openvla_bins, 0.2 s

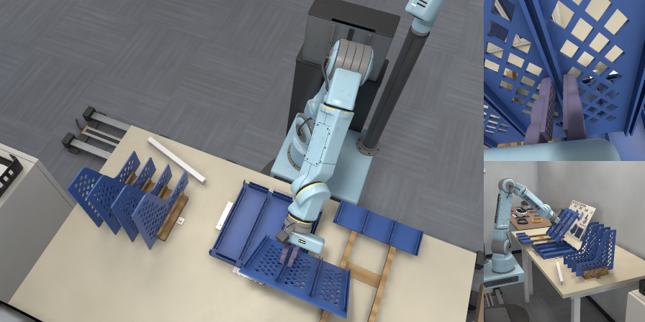R 112 255 1115, -31 93 20, -91 -35 22, 10. Base. Camera 1252, -1 -51 -86

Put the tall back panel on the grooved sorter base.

123 126 127 122 125 130 0 128 128 128
